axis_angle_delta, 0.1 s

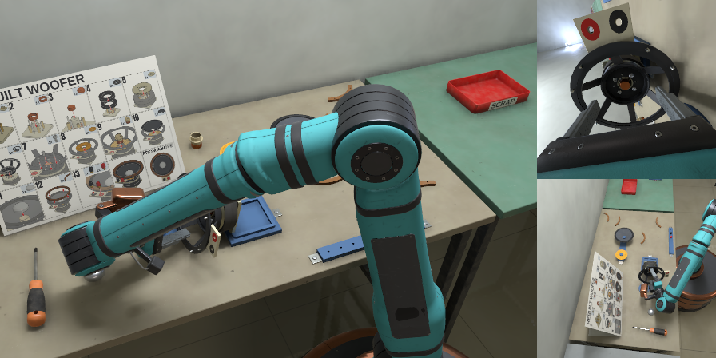R 374 401 85, 47 -85 -25, -11 23 -97, 98. Camera -450 467 901, 72 -21 -66, -25 -97 3

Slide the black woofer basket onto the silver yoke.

position: 0.5 -1.6 -0.4; rotation: -0.13 0.25 -0.96 2.1
